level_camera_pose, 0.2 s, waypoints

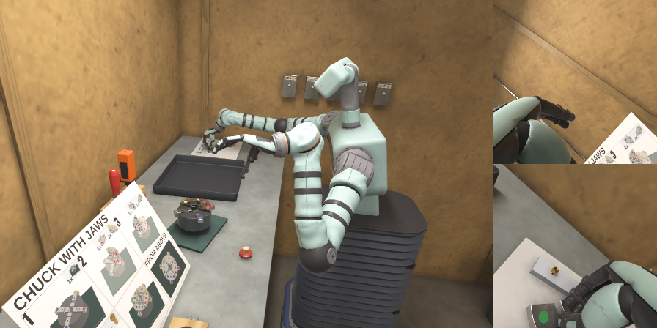R -164 647 1625, 1 100 0, -92 1 39, 5, tips 13 31 104, 17 48 105, 4 48 105. L -22 337 745, -67 71 -22, 71 70 7, 81, tips 13 10 103, 18 -89 104, 3 -90 105. Base. Camera 678, 2 41 91, 100 -6 0
R459662656501600500408501539005t500500500i500500500m500500500 L495584436433571478571570507081t500500500i500500500m500500500 B500500500

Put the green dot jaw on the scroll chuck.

R459661656501600500408501539000t501510497i500496499m500495498 L494584436
